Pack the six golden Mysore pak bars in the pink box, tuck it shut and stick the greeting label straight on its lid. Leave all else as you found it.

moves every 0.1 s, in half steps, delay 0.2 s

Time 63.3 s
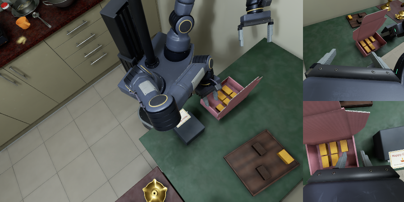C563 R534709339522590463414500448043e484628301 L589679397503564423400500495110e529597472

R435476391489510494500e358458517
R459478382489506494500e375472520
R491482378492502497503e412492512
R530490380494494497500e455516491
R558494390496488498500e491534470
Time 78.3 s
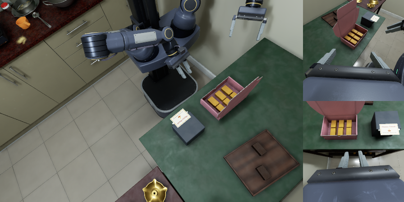C563 R510699377541579454426500433030e424619369 L578679408473564428406500535110e553597500

L526488474495510502500
L533486464495512502500e549518477
L539488458496514500500e557524463
L541494448496518500500e561530452
L541504444498520499500e564536440
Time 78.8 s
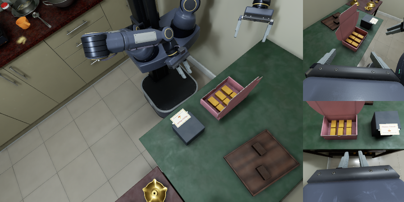C563 R510699377541579454425500433030e424619369 L583677402467561428409500542110e561601498

L540514436501522498500e563542427
L534522434504522495500e555544417
L527530431509524493500e545546408
L516536431510524491500e532544403
L508540434511522489500e520544402
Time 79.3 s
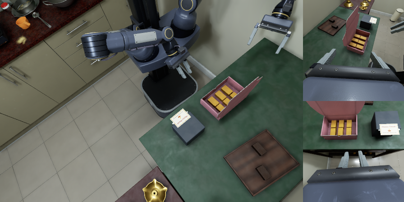C563 R510699377541579454425500433030e424619369 L594679387455562436419501558110e577610481

L500540437512522488500e507542405
L494534443513520486500e500538413
L490530452513518486500e493534423
L488524462511514489500e490530437
L490518472508510492500e490524452
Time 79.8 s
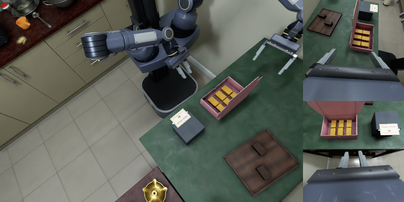C563 R510699377541579454425500433030e424619369 L596689369449572453433501574110e581621457

L493510482505508493500
hold
hold
hold
hold
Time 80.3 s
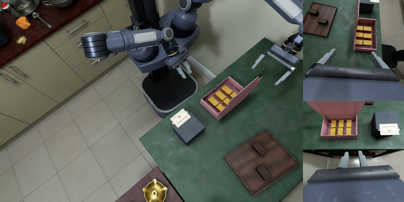C563 R510699377541579454425500433030e424619370 L594693362451579463440500580110e579626446

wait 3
L497498503
hold
hold
R500498500500498500500 L497498501500500500484
R504496484500488500500
R508494464500476500500 L499498502500500500468
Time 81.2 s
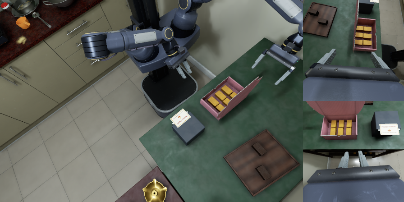C563 R510699377541579454426500433030e424619370 L594693363451579463440500580110e579626446

R511490442500462500500
R515488428500450500500e422544493 L497498501500500500460
R516486420500444500500e430562481 L497498501500500500463
R516486420499444497503e444590463 L497498501500500500461
R518486421499442497500e462624445
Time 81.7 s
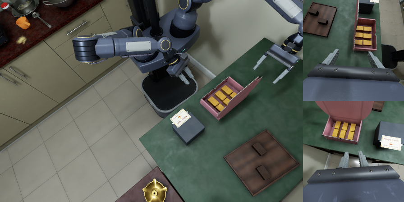C563 R513697366551579466445500417030e411624370 L594693363450579463440500580085e579626446

R517486418498440499500e486634440 L499498502498500499474
R517488418497438501500e516616446
R519488419497438501500e544592451 L500498504500500500500
R529490421498438499500e574576453
R542492420498438499500e608558454
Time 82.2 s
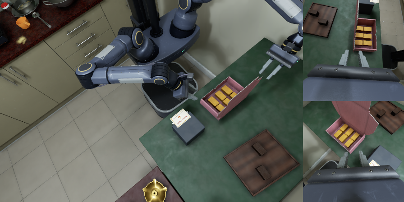C563 R517694344561579497494501400033e404652357 L594693362451579463440500580030e579626446

R552498429498442499500
R556502439497450501497
R556502450497458501500
R546500463497468501500
R532502475498478499500
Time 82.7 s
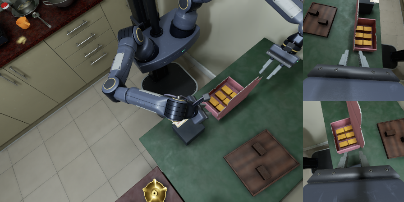C563 R528693324555578529545501411033e431666347 L594693362451579463440500580030e579626446

R516500487496490498500
hold
R498496499497500501500
hold
hold
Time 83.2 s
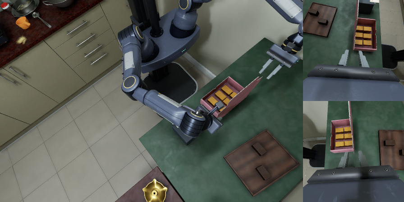C563 R536693319550578537560500420030e449665348 L594693363451579463440500580030e579625446

hold
R506510507 L492510494
R512522512500498500500 L483522489500502500500
R517532516 L478532484
R519530517 L480530485500502500500
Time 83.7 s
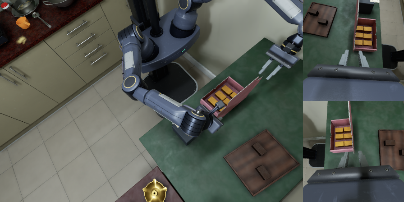C563 R537695319549579537560500420030e450665348 L593695362451579463440500580030e579626446

R517528516 L481526488
R513522514 L482522490
R507512509 L487514495
R502504505
hold
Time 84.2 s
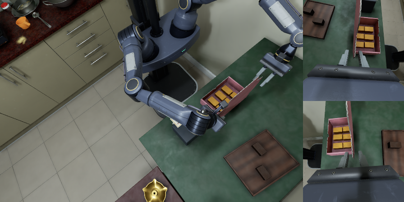C563 R541702322549579538561500421030e451670348 L589702358450579464441500581030e579629443

R499498502500500500470 L500498504500500500470
hold
L499498502
hold
hold
hold
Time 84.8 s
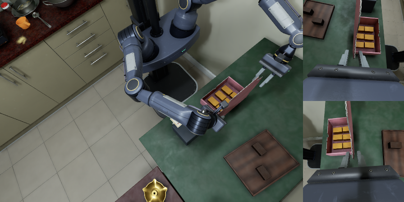C563 R541702322549579538561500421015e452670348 L589702358450579464441500581030e579629442

hold
hold
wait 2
R496498505498514499500 L496498505498484499500
R494498508497530497500 L494498508497468497500
R492498514497542497500 L491498511497460497500
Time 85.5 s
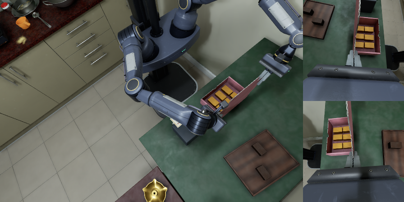C563 R541702322549579538561500421001e452670348 L588702358450579464441500581001e579629442

R492498514497546497500 L489500511496456498500
R494498515497550497500 L487500510496450498500
R494500515497554497500 L485500509494446498500
R496500516496556494500 L485500509492444499500
R494500519495558491500e451456512 L483500510490442498500
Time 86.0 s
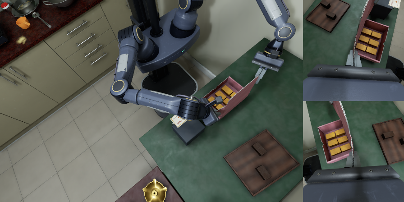C563 R540702325560578516529497404001e433669347 L586702360468578446416503554001e574616452

R496502520493558491500e470446514 L481500509488444497500
R498502521492556488500e489436515 L482502507486446496500
R497504523493556486500e504454510 L484502506484446497500
R499504523495556485500e516480503 L482504506483444499500
R502506520495556485500e534508492 L482504506480444500500
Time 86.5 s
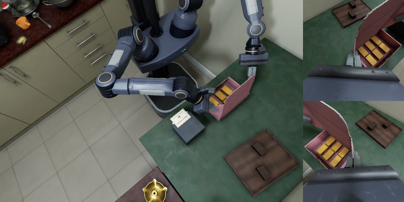C563 R539703329566572479478492403001e422656350 L582703362502573431400508506001e566608459

R503506519496560483500e551524487 L481504503478442500500e518522473
R503508519496562479500e563538483 L481506503476442501500
R504510517494556474500e569544486 L482508501471446501500
R499510517488544473500e559550488 L485510505469458496500
R494514515480522476500 L488512508471480488500
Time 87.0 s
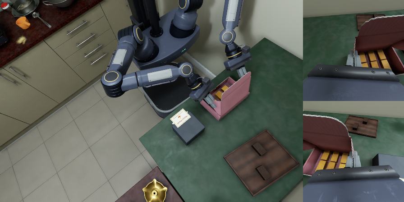C563 R539705334556560443431495428001e431658349 L578705364540560431412505454001e568611455

R490516513476506479500 L491514511471496481500
R491516511474500480500 L491516511474500480500
R492516510475500481500 L493516510475500481500
R492514508477500484500 L494514508477500482500
R494514508480500485500 L494514508478500484500
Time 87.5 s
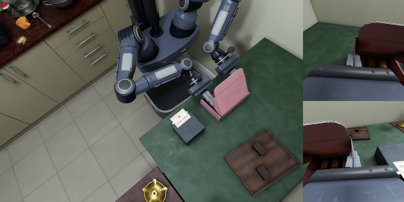C563 R538708338554535424418502442001e439670347 L574708366558536427422498437001e570622440

R494512508482500486500 L495512507480500485500
R495510507485500489517 L495510507485500489500
L497504503492500494500
L499500502
hold
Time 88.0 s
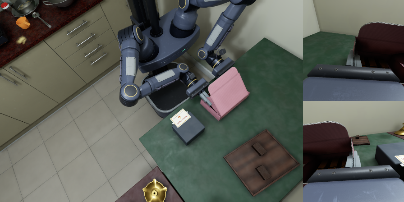C563 R536712340558513419419502442001e440680347 L573712367561513422422497438001e571635429

hold
hold
R493498510
R482494527
R468492545
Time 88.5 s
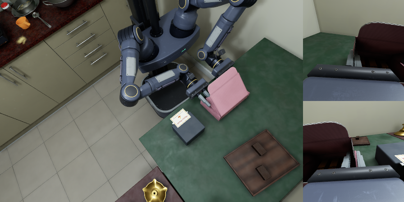C563 R536712340558512419419502442018e440680347 L573712368561512422422497438001e571636428

R456488562502500501500
R459478565508494508493
R477462553518484519500
R493452538525478528489
R499448532530474532500
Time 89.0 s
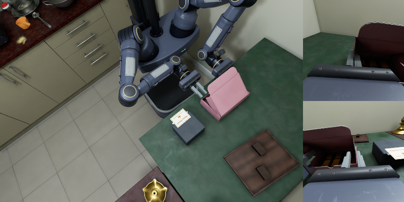C563 R528709353560518422421502439018e439680347 L573712367561512422422497438001e571636428

R505446528531472535495
R512442523533474536500
R523438512533476536500
R537430500532480537500e502410531
R550442489526484531500
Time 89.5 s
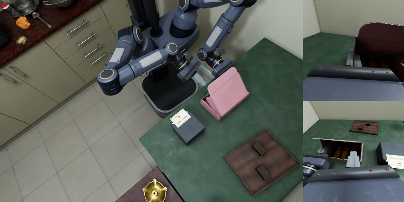C563 R529694359564555446436498423000e427653350 L573712367561512422422497438001e571636428

R561478480517488520500
R551512476509494510500
R529524488
R505522504497500497500
R493520512491500490500
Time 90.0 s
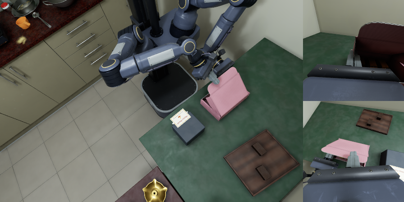C563 R542687355556574463445500416000e434642353 L573712367561512422422497438001e571636428

R487522514488500482500
R488524512485500479500
R490528509484500476500
R494530508483500473500e486564481
R497530503482500471500
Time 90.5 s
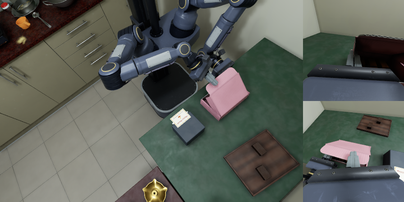C563 R541692357565562457445500416000e432646352 L573712368561512422422497438001e571636428

R501530498480500470500
R504526495483500473500
R504520495488500477500
R503512497492500488500
R499504502502500501500
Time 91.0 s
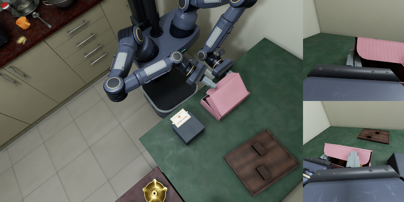C563 R541699356578536449445500416000e429665348 L573712367562511422422497438001e571636428

R498496506507500509500
R495492507509500515500
R497492507508500512500
hold
hold
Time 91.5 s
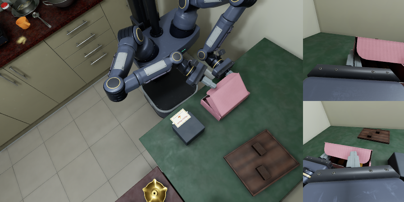C563 R541699357577540450446500416000e429665348 L573712367562512422422497438001e571636428

R499500502
hold
L498498504500502500517
hold
hold
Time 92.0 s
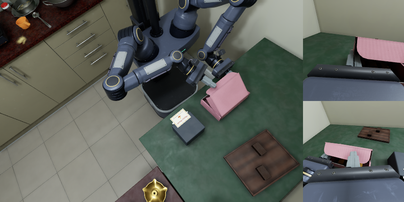C563 R541698357576541451446500416000e429662348 L573712367562512422422497438001e571636428

hold
hold
hold
L494498508
L481496525
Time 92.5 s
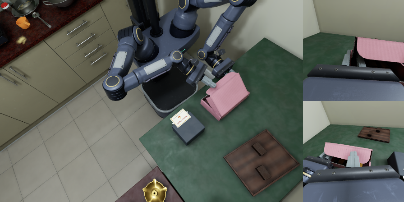C563 R541698357576541451446500416000e429663348 L573712368561512422421497438018e571636429

L466492544
L456488562502500501500
L475484565510502507500
L513480556526506515500e514414586
L551478543538510523500e517378646
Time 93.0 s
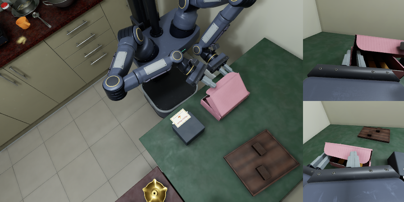C563 R541698357576541451446500416000e429663348 L566710378560514422421498439018e570635428

L566476539543510527500e513380681
L567478526545510528509e492402674
L558486503544508529500e465430618
L543488481540504528529e453452554
L526490470527502522500e455470505
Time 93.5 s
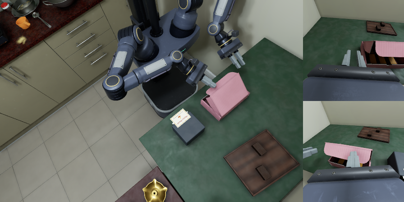C563 R541698357576541450445500416000e429663348 L580705387548552429417501444019e572610462

L512496466519500517500
L511502470517498511500
L511500470515498511500
L511500470515498511520e492506468
L514498462519498512500e518518473
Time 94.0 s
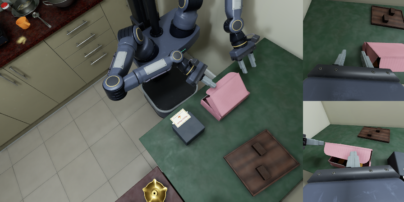C563 R541698357576542451446500416000e429663348 L586704379537573443417500445047e562603465

L515500459522498514500e543534475
L514502456523496516500e551542472
L513502453523496516521
L509504438528496521500
L501508425532496522518
